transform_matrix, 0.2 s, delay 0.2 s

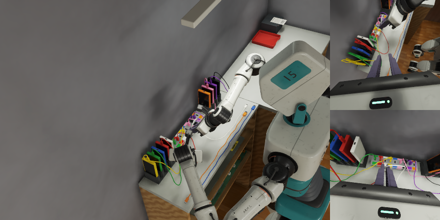R 529 58 134, 64 0 -77, -1 -100 0, 7. L 422 259 230, 28 -48 -83, -89 -46 -3, 28. Base. Camera -141 1035 1544, 44 -53 -72, -83 -55 -11
right matrix: 0.767 -0.005 0.642 0.529 -0.006 -1.000 -0.001 0.058 0.642 -0.003 -0.767 0.134; gripper: 0.007
left matrix: 0.364 -0.890 0.275 0.422 -0.748 -0.455 -0.484 0.259 0.556 -0.030 -0.831 0.230; gripper: 0.028
base: 0.000 0.000 0.000

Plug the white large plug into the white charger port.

right matrix: 0.766 -0.004 0.643 0.569 -0.006 -1.000 0.001 0.058 0.643 -0.004 -0.766 0.112; gripper: 0.000
left matrix: 0.364 -0.890 0.274 0.421 -0.747 -0.454 -0.486 0.258 0.557 -0.028 -0.830 0.229
